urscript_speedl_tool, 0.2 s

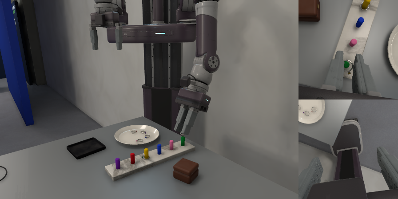R -164 52 887, 0 100 0, -95 0 33, 94. L 95 294 644, -38 87 -32, -65 0 76, 19. Camera 366, -1 29 96, 100 3 0

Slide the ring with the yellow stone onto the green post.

speedl(in_tool([0.000, 0.000, 0.000, 0.00, 0.00, 0.00]), a=5) # right
rq_move(0) # right
speedl(in_tool([-0.010, 0.003, 0.022, 0.00, 0.00, 0.00]), a=5) # left
rq_move(225) # left
